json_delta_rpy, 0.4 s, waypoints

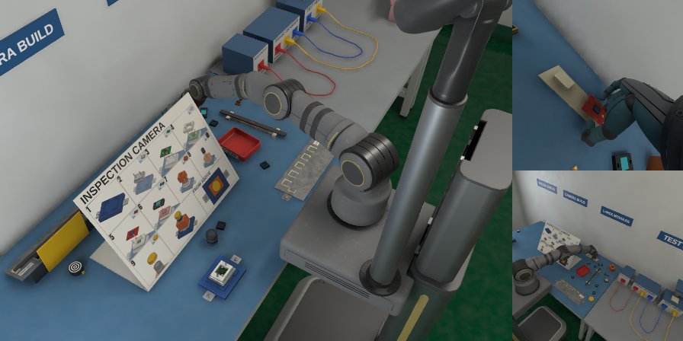R 705 -104 11, 0 0 -100, 100 2 0, 28, tips 13 11 90, 13 68 91, 5 37 63. Base. Camera -107 758 1092, 34 -57 -75, -86 -52 0

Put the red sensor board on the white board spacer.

{"arm": {"position": {"x": 0.1, "y": -0.5, "z": 0.2}, "grip": 0.26, "thumb": {"thumb_x": 1.0, "thumb_y": 5.0, "thumb_z": 0.0}, "index": {"index_x": 0.2, "index_y": -5.9, "index_z": 0.1}, "middle": {"middle_x": 0.2, "middle_y": 0.7, "middle_z": -0.4}}, "base": {"forward": 0.1, "left": 0.0, "turn_left": 0.0}}
